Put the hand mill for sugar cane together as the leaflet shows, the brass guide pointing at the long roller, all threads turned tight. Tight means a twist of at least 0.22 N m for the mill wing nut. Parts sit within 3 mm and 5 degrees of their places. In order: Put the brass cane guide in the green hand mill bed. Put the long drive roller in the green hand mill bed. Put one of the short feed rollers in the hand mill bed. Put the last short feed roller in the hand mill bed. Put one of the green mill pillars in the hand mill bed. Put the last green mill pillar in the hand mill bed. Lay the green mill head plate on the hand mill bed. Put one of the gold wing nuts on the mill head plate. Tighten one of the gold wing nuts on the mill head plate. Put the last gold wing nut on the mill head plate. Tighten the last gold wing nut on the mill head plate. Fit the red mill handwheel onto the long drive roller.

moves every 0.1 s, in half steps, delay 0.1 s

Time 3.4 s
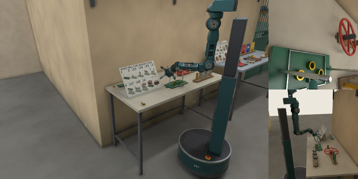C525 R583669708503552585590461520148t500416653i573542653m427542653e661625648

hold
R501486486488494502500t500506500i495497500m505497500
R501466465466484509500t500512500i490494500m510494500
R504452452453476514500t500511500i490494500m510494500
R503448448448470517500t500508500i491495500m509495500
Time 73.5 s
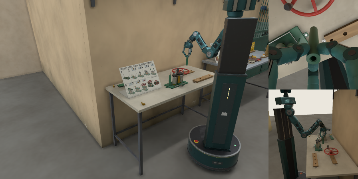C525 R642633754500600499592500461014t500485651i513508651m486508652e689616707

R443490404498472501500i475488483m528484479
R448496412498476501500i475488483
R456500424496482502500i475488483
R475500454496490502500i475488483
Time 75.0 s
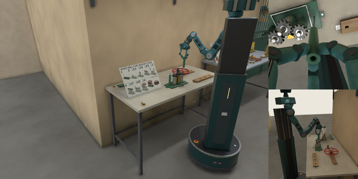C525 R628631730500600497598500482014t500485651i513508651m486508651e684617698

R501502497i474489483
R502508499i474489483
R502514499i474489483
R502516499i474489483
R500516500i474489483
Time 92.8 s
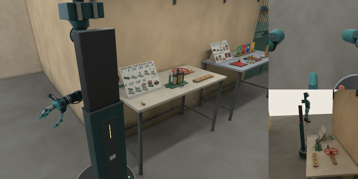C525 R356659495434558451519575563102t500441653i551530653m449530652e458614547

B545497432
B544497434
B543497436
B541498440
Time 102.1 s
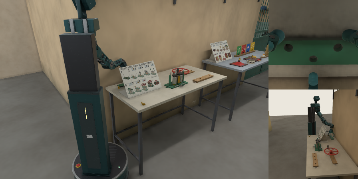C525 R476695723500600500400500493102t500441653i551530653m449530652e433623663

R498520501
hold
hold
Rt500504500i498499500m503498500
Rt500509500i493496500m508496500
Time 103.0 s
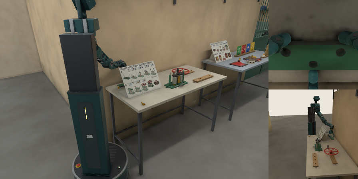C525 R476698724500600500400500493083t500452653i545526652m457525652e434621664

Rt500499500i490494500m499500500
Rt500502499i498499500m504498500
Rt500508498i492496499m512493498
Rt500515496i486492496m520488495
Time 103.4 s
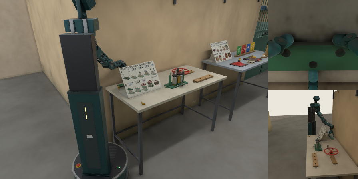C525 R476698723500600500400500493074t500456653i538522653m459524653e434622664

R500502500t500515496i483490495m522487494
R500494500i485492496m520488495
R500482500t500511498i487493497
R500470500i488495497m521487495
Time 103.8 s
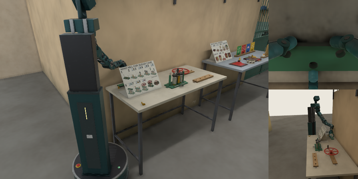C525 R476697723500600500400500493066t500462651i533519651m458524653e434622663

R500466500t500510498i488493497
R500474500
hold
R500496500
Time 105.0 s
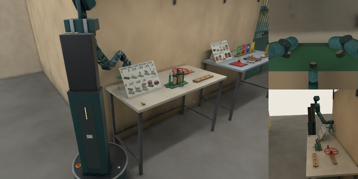C525 R476670721501600500400501496065t500464651i532518651m458524653e433625661

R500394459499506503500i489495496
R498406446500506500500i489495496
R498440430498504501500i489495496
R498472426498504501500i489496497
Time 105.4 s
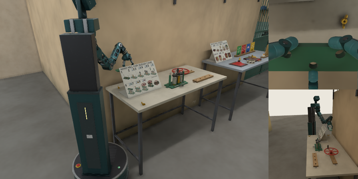C525 R476649712501600501400501499064t500464651i531518651m458524653e434625660

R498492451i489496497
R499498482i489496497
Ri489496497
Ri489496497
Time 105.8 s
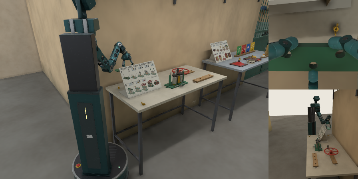C525 R475647703500600500400500501064t500464651i531518651m458524653e434629655

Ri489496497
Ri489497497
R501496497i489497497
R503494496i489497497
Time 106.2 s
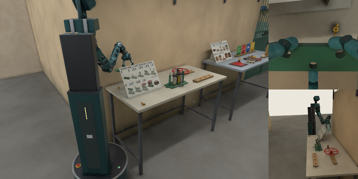C525 R475647703500600500400500501064t500464651i531518651m458524653e434629656

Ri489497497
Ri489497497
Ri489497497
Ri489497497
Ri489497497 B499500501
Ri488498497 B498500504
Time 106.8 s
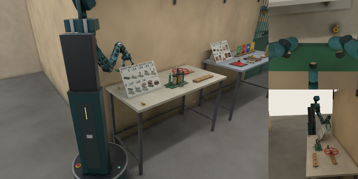C525 R476647703500600500400500501064t500464651i531518651m458524653e434629656

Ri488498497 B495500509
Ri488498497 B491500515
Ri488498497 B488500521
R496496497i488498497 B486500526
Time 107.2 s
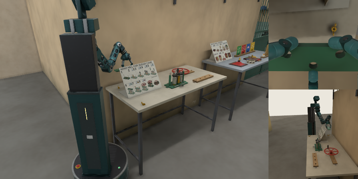C525 R473647703500600500400500498064t500464651i531518651m458524653e432629654

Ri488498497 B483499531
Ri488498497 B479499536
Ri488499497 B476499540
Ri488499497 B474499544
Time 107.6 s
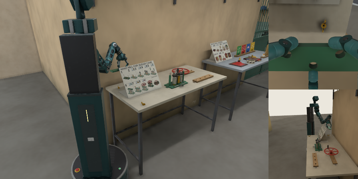C525 R461647701500600500401500489064t500464651i531518651m458524653e426629649

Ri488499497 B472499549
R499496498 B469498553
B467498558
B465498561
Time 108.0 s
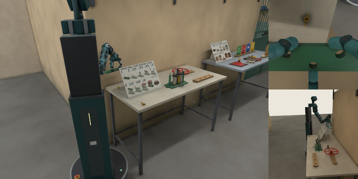C525 R444647695500600500403500475064t500464651i531518651m458524653e416629638

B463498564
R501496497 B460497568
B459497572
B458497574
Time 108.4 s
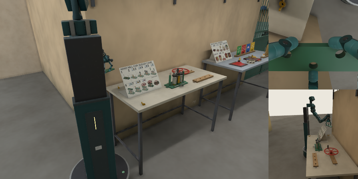C525 R422647684500600500410500456064t500464651i531518651m458524653e406629623

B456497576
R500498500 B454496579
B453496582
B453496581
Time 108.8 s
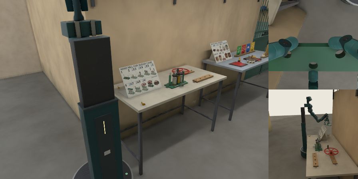C525 R399647665500600500423500436064t500464651i531518651m458524653e398629602

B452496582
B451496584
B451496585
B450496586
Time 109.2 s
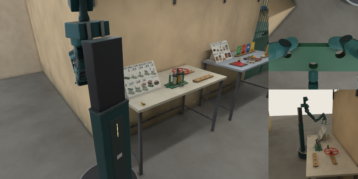C525 R380647639500600500441500419064t500464651i531518651m458524653e395629578

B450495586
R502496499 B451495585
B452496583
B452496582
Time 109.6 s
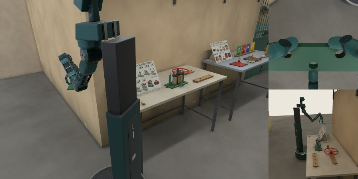C525 R368647608500600500465500406064t500464651i531518651m458524653e399629553

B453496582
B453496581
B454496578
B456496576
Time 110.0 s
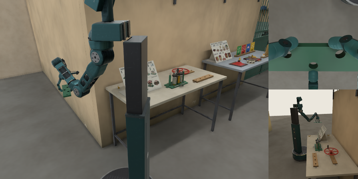C525 R365647577500600500489500401064t500464651i531518651m458524653e408629531

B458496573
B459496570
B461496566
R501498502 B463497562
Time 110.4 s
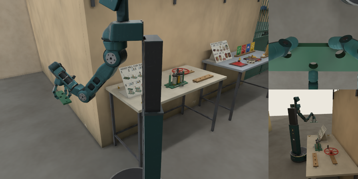C525 R369647548500600500512500401064t500464651i531518651m458524653e421629514

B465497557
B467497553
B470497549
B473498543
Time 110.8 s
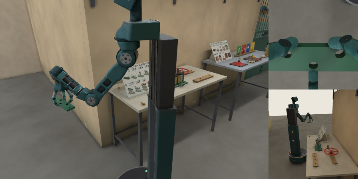C525 R377647525500600500531500405064t500464651i531518651m458524653e435629501

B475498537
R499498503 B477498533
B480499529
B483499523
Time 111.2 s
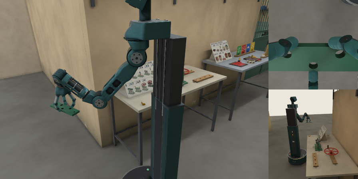C525 R385647510500600500544500410064t500464651i531518651m458524653e446629495

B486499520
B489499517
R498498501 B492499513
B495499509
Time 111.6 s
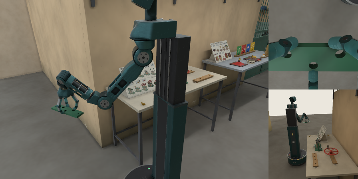C525 R391647504500600500550500414064t500464651i531518651m458524653e453629492

hold
B497499498
B492499491
B485499480
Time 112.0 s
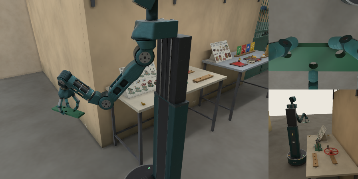C525 R392647503500600500551500414064t500464651i531518651m458524653e454629492

R506494503 B478500466
B471501452
R506494506 B465502441
B459503433
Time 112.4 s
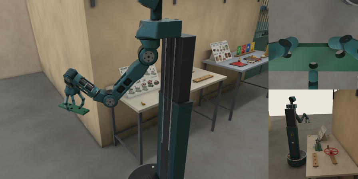C525 R400647515500600500546500411064t500464651i531518651m458524653e462629501

B454503427
R504496500 B449504422
B446505417
R505496502 B443506413
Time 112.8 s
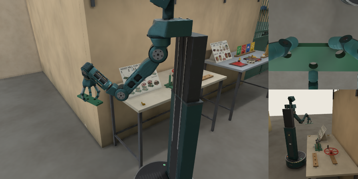C525 R422647547500600500528500404064t500464651i531518651m458524653e480629521

B441506413
R502496499 B439507414
B439507415
B440507417
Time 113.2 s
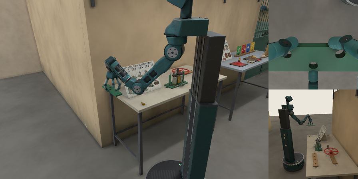C525 R460647582500600500504500400064t500464651i531518651m458524653e509629542

B442507421
B444506426
R498498496 B446505433
B451505438
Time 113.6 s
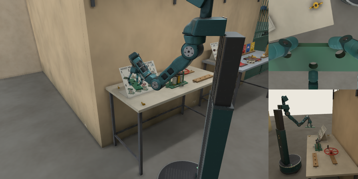C525 R504647605500600500479500402064t500464651i531518651m458524653e542629555

B456504443
B461504451
R495498498 B466503459
B473503467
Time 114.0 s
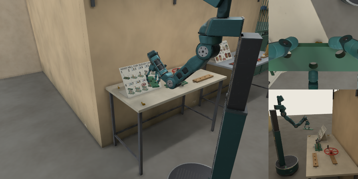C525 R541647615500600500461500408064t500464651i531518651m458524653e569629558

B480502477
B487502486
R493500499 B494502494
B501502495
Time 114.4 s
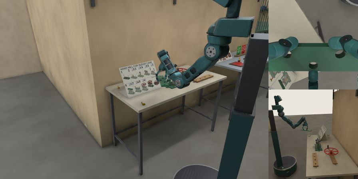C525 R559647616500600500453500412064t500464651i531518651m458524653e581629558

B509502486
R498498501 B518501470
R499498503 B526501453
R500500504 B532500438
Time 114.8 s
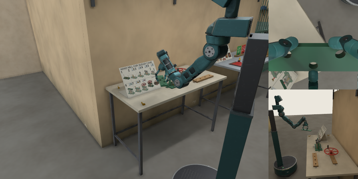C525 R558647619500600500452500412064t500464651i531518651m458524653e579629560

B538498427
R504498503 B543497418
R504498503 B547496416
B550496413
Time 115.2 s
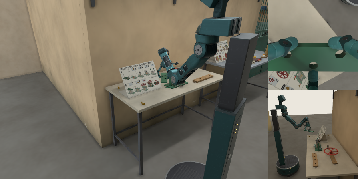C525 R566647639500600500437500422064t500464651i531518651m458524653e578629577

B551495412
B551495413
B549495418
B547495423
